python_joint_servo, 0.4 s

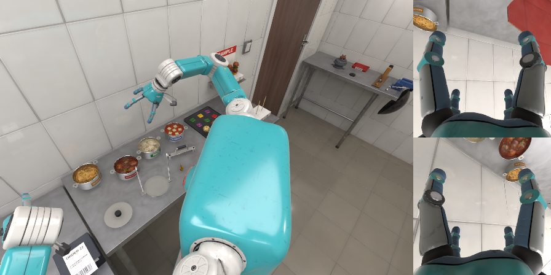R joints 68 79 -40 131 77 -84 15, 445 -270 313, 59 10 -80, 45 78 43, 126, tips 0 -73 123, 72 0 123, 0 72 123, -72 0 123. L joints 67 75 -41 127 68 -80 13, 488 267 320, 68 -11 -72, -40 77 -50, 126, tips 0 73 123, 73 0 123, 0 -73 123, -73 0 123. Torso joints 541. Base. Camera 38 368 863, 13 -70 -70, -97 -25 6
right.servo_j([1.179, 1.373, -0.692, 2.292, 1.340, -1.475, 0.257])
right.gripper.move(0.126)
right.move_thumb(0.000, -0.073, 0.123)
right.move_index(0.072, 0.000, 0.123)
right.move_middle(0.000, 0.072, 0.123)
right.move_ring(-0.072, 0.000, 0.123)
left.servo_j([1.162, 1.316, -0.713, 2.216, 1.186, -1.403, 0.234])
left.gripper.move(0.126)
left.move_thumb(0.000, 0.073, 0.123)
left.move_index(0.073, 0.000, 0.123)
left.move_middle(0.000, -0.073, 0.123)
left.move_ring(-0.073, 0.000, 0.123)
torso.move(0.541)
base.move(0.000, 0.000, 0.000)

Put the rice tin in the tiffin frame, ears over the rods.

right.servo_j([1.179, 1.375, -0.691, 2.293, 1.341, -1.474, 0.257])
left.servo_j([1.163, 1.315, -0.713, 2.217, 1.186, -1.405, 0.235])
base.move(0.035, 0.005, -0.232)
